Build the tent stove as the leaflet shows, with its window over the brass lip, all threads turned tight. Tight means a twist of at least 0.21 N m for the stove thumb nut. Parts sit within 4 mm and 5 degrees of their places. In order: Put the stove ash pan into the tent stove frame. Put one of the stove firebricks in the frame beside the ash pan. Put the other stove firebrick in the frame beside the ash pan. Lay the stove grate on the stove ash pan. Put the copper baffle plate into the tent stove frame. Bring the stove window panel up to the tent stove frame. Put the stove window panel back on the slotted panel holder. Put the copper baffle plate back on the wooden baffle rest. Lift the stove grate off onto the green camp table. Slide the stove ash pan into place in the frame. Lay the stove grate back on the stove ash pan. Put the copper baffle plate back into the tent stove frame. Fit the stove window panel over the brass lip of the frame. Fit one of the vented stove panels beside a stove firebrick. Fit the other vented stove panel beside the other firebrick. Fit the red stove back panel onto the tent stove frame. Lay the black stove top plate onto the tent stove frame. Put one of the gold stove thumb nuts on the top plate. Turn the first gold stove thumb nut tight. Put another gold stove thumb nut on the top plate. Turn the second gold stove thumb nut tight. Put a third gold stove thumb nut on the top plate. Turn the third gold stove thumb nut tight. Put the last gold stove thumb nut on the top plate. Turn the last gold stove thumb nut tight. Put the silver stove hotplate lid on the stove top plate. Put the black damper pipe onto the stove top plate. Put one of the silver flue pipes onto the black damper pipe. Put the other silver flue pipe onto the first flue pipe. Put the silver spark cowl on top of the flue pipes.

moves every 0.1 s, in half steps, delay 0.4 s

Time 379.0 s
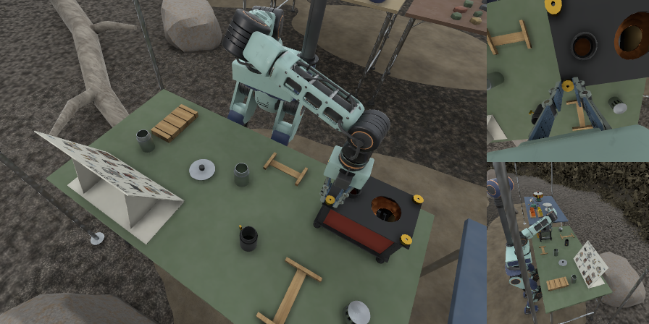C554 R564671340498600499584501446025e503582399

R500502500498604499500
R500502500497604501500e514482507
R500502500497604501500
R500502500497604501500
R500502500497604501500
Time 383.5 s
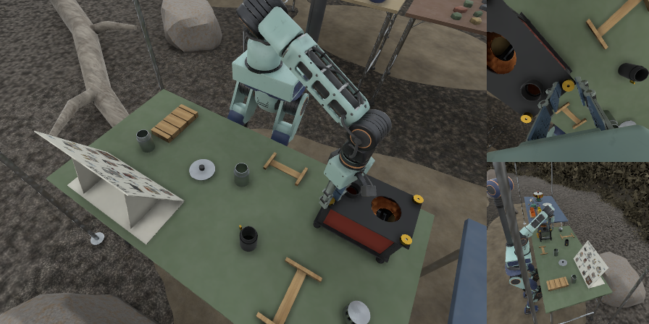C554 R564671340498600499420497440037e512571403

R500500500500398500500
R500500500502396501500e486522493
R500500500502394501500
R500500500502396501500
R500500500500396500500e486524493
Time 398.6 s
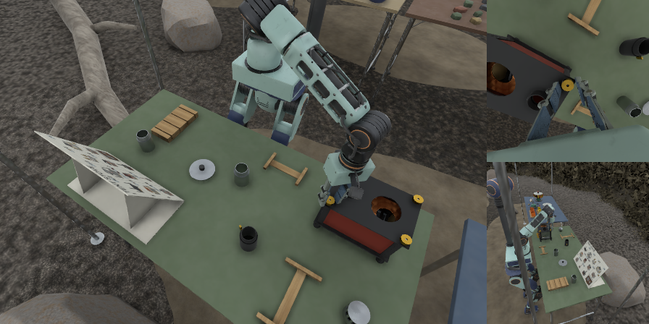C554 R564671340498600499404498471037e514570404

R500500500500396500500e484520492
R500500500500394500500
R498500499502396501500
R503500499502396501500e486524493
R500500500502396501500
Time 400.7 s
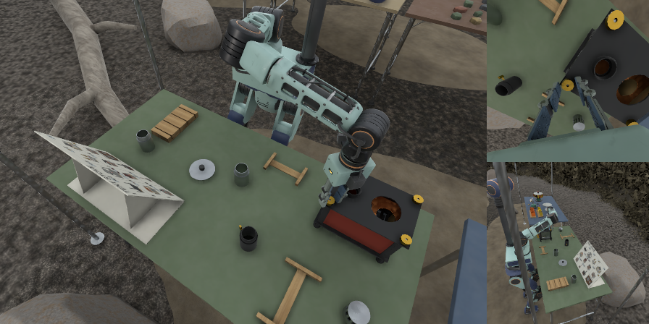C554 R564671340498600499596502527037e501587398

hold
R500500500500512500500
R500500500500534500500
R500500500500562500500e504492502
R500500500500586500500
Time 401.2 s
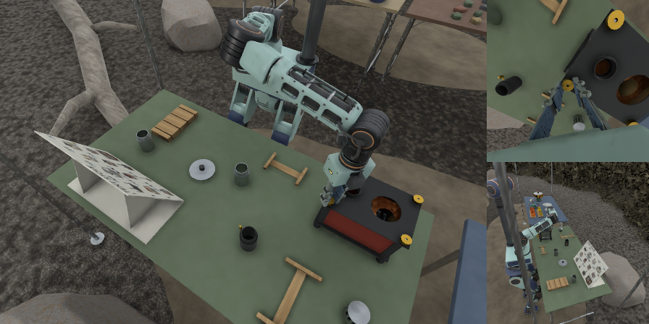C554 R564671340498600499596502528025e501587398

R500500500498598499500
R500500500498602499500e509482505
R500500500498604499500
R502500501498602499500e512482504
R502500501498604499500
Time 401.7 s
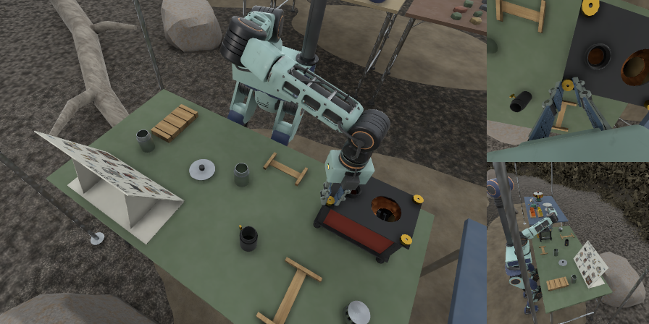C554 R564671339498600499599502485025e502585398

R502500501498602499500
R502500501497604501500e512482506
R502500501497602501500
R500500500498604499500
R500502500498602499500
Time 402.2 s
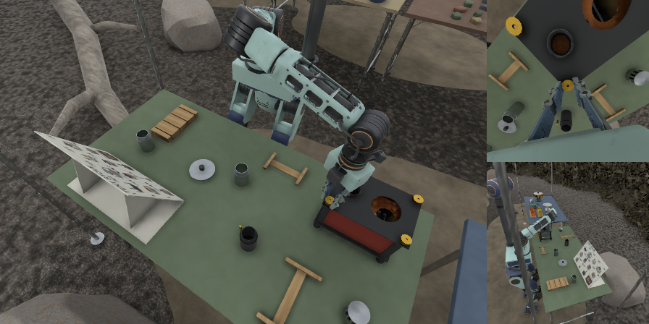C554 R564671340498600499545500411025e505580400

R500502500498602499500e515482506
R502502501497602501500
R502502501497604501500
R500502500497604501500e519482507
R500502500499602502500
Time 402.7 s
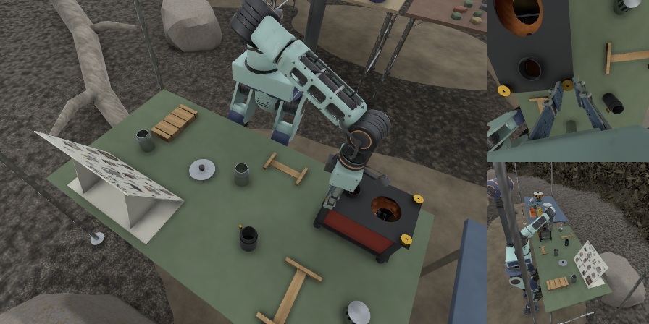C554 R564671340498600499452498412025e509574402

R500502500500604500500
R500502500497602501500
R500502500497602501500e522484509
R500502500499602502500
R500502500500602500500
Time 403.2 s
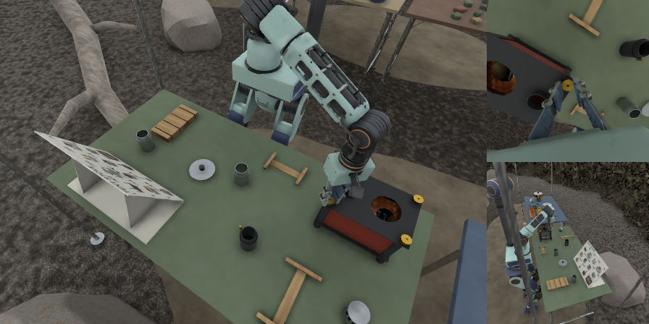C554 R564671340498600499401498489025e514569404

R500502500498604499500
R499502502497602501500e523486508
R499502502499594502500
R499502502499578502500
R499502502500554500500
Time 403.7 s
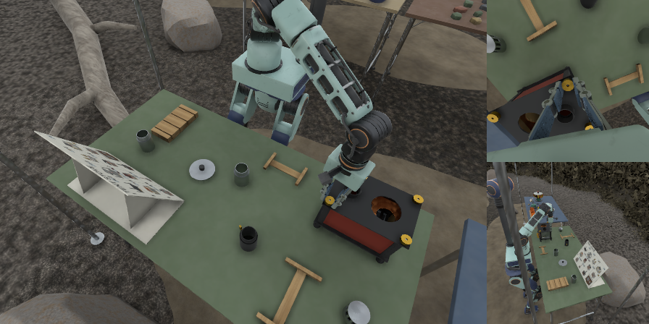C554 R564671339498600499434499575025e521565406

R499502502500526500500
hold
hold
R497502501500502500524
hold
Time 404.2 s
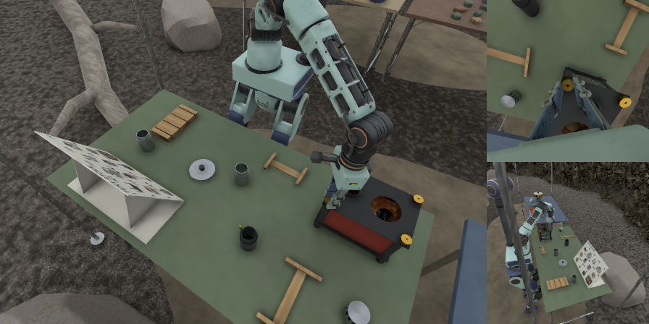C554 R565671339498600499502501600025e526562408

hold
hold
hold
hold
R500498500
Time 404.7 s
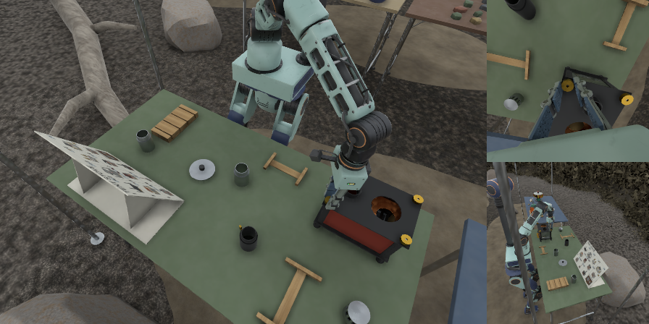C554 R564671340498600499506501600034e526562408

R500484500
R497466501
R484452510500498500500
R465452520500494500500
R433480537500488500500
R411512551502482501500e440464537
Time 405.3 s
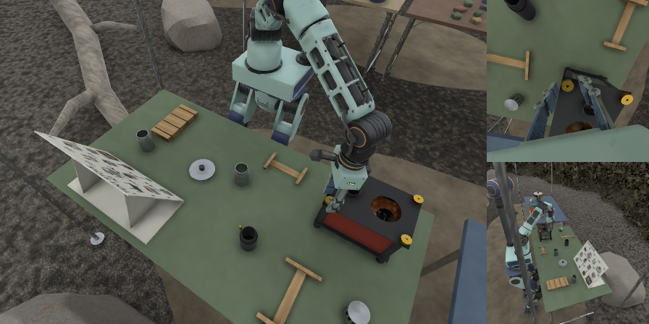C554 R564670340498600499506501600050e526561409

R397530559502478501500e434470536
R395534558501474498500
R394536560501472498500
R394536560502472501500
R394536560502470501500
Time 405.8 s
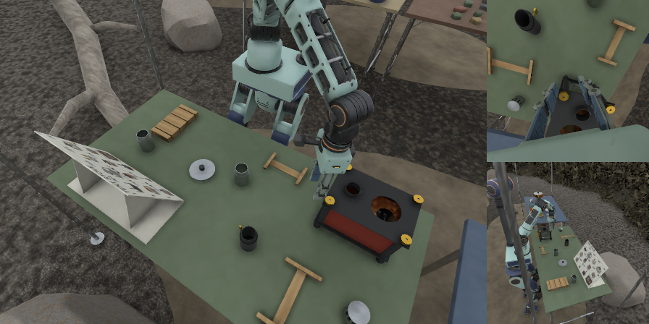C554 R551663347498600499498501600050e517552417

R394536560503470499500e438492533
R394536560503470499500e436498532
R397534559500470500500e440500532
R397534559500468500500
R394536560502468501500
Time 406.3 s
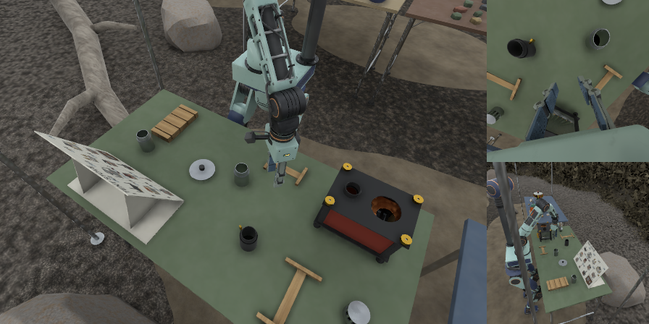C554 R522673363499600499472501596050e501546427

R394538560502472501500
R396538557500474500500
R399538556500474500500e436522537
R404538554500478500500
R417534547500482500500
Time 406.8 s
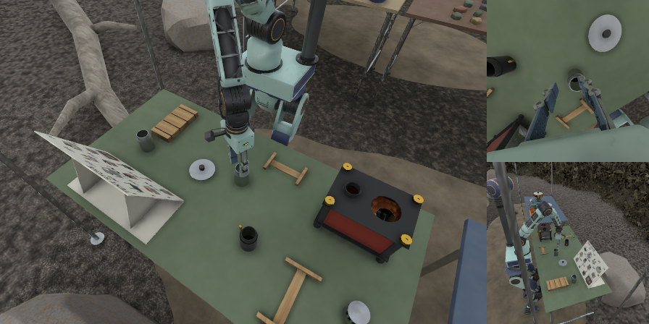C554 R493683379500600499445500584050e484546436

R433528537500486500500
R452520527502492501500
R467512516501496503500
R486506506
hold
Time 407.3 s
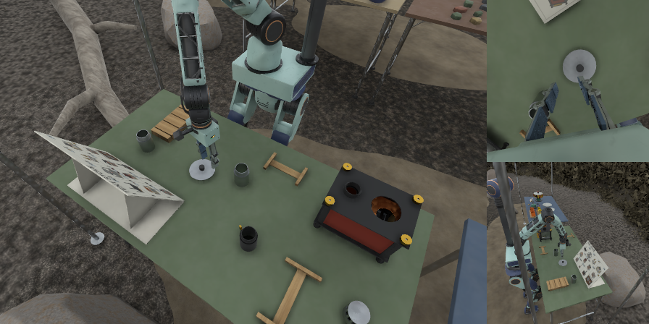C554 R467693394501600499428501570050e468551445

R500500500500500500500
hold
hold
hold
R501516498
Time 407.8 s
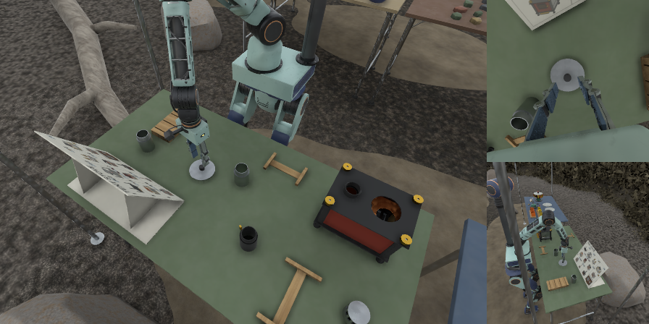C554 R459696398500600500425500567050e464554447

R499532497
R499546497
R501550498
R500544500
R500534500e492522480
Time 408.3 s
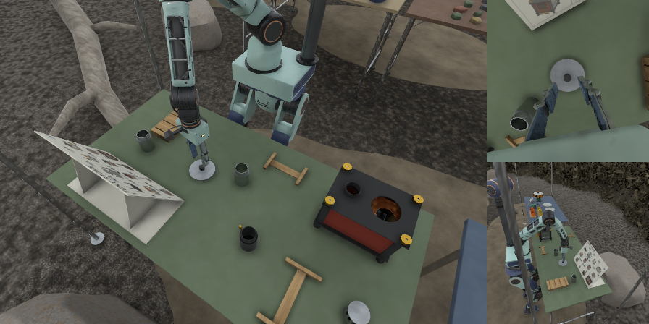C554 R459697398500600500425500566050e464554447

R500518500e496512491
Re499502497
hold
hold
R500500500500500500460
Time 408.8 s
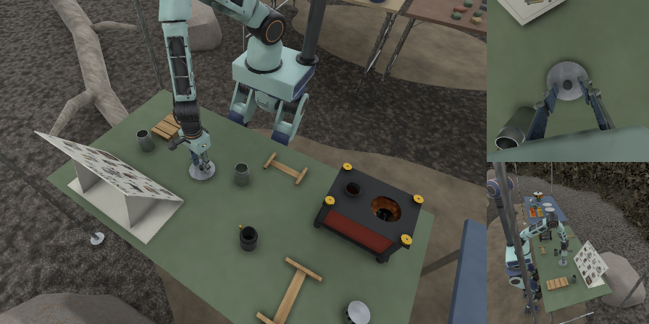C554 R459709397500600500425500566050e461562440

hold
hold
hold
hold
hold
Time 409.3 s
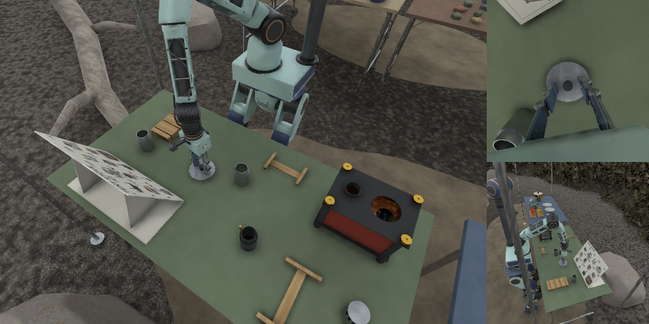C554 R459709397500600500425500566048e461562439

R500496500
R500482500
R505464498
R517442493
R532424485
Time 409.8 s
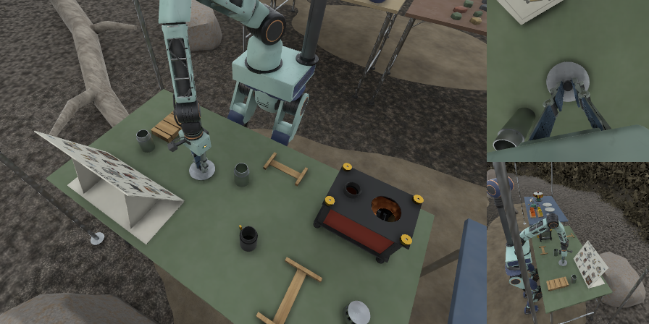C554 R459709397500600500425500566021e461562439

R555414477
R576416467502502501500e552452513
R593426460
R599438457501502498500
R608450452501502498500
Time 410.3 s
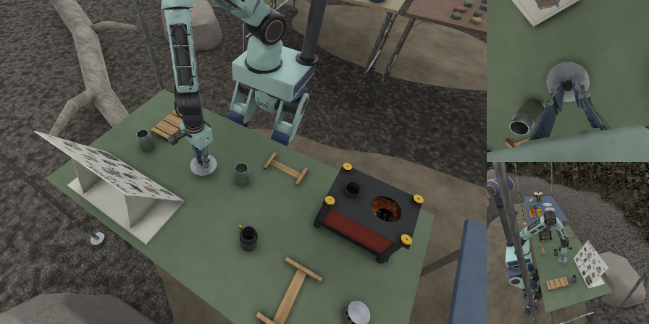C554 R463698396500600500425500566021e466554444

R611462452500504500500
R613468451
R616466450e541498465
R612466450501502498500e536504465
R613466448501504498500e543508461
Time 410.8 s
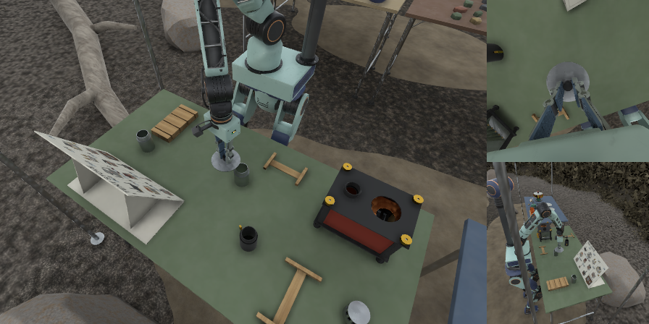C554 R488679385499600500427499568021e481544443

R613468451e544510462
R613468451498502499500e547512461
R613468451e548514460
R613468451498502499500e549518458
R614468449498504499500e553524455
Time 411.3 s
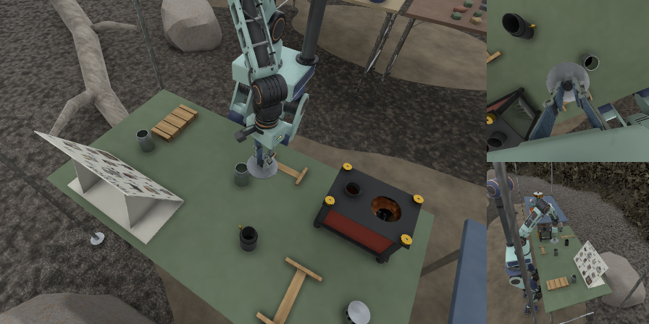C554 R519670372499600501429499570021e494543433

R614470449
R617480448498502499500
R620490447498502499500
R617498448498502499500
R618498446498502499500e579566451
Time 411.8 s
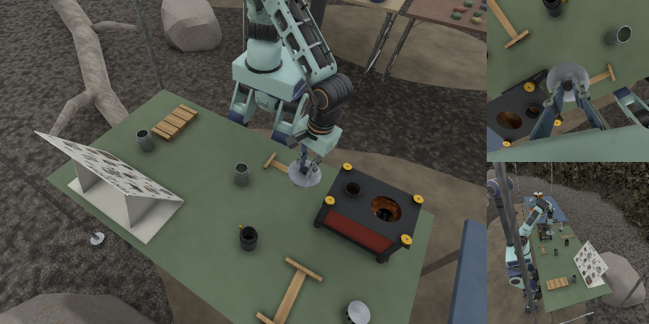C554 R554660357499600500431499572021e511550419

R615500447498502499500
R609502451498502499500
R592510458
R571520467
R538526479
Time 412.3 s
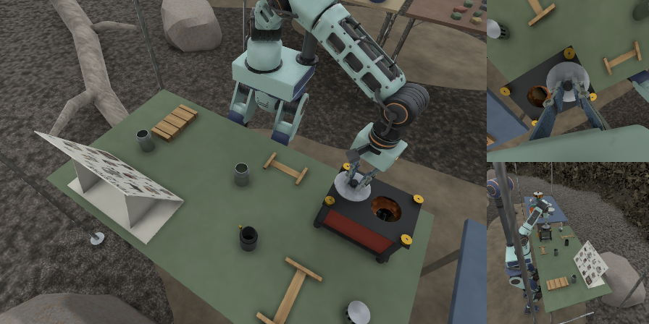C554 R583658345499600501432499573021e529563408

R517526489
R503516495
hold
hold
hold
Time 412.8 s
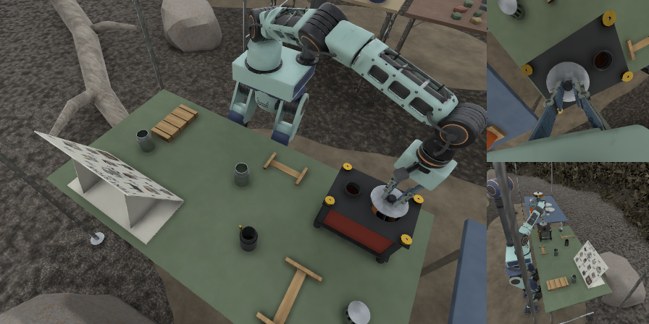C554 R605662335499600501433499574021e550582402

hold
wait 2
R500502500499502497500
R500508500498502495500
R500514500
R500520500
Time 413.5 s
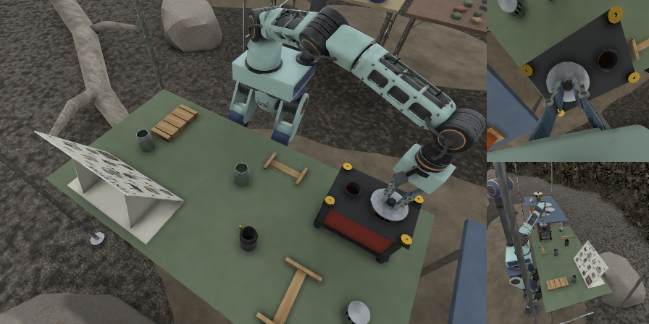C554 R605665335499600500433500574021e550583402

R500522500
R500518500
R500510500
hold
hold
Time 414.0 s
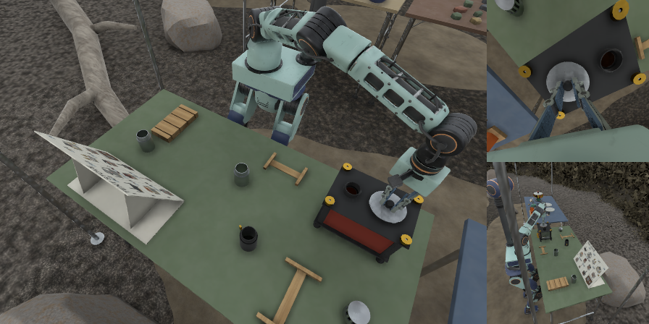C554 R605669335502600499433502574021e548583401

R500500500500500500540
R500500500500500500540
R500500500500500500540
R500500500500500500540
R500500500500500500540
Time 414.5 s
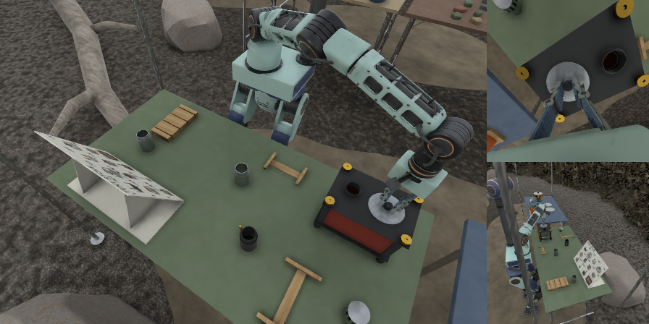C554 R605670335502600499433502574021e549584401

R500500500500500500528
hold
hold
R499498502
R499484502
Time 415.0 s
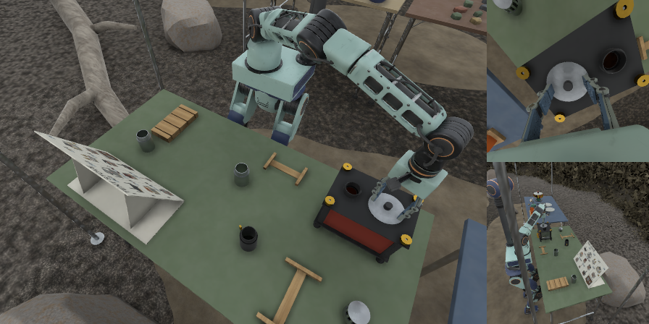C554 R605670334502600499433502574078e549584401

R494466499500498500500
R472452497500494500500
R445454494500490500500e451464504
R408474491500482500500e424462499
R384500489500474500500
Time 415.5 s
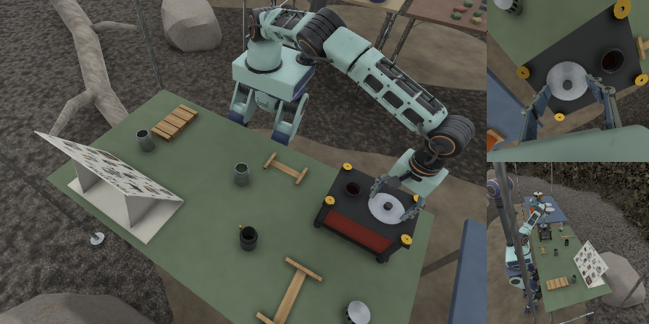C554 R605668335502600499433502574084e548583401

R373512488500470500500
R371514487500466500500
R373520488500464500500
R375526489502462501500
R373532488501460503500e419510503
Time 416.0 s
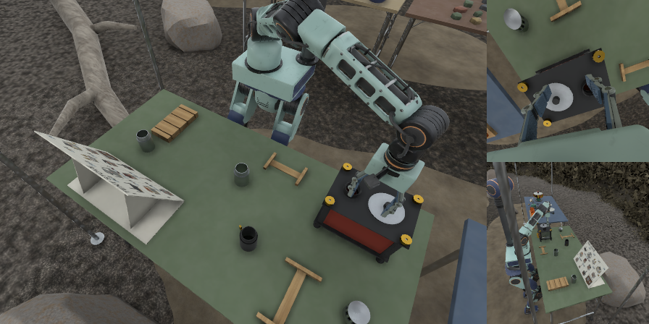C554 R583662332502600499422502562084e534574402

R375534489499462502500
R378536488500462500500
R378536488500464500500
R378538488499466502500
R382534488499470502500
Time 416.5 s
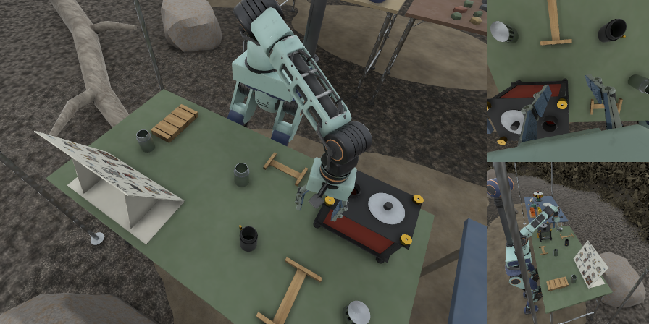C554 R549669329501600500405501531084e511571403

R397530489499476502500
R417524491499482502500e459528506
R442518495500488500500
R463512497500494500500
R481506497
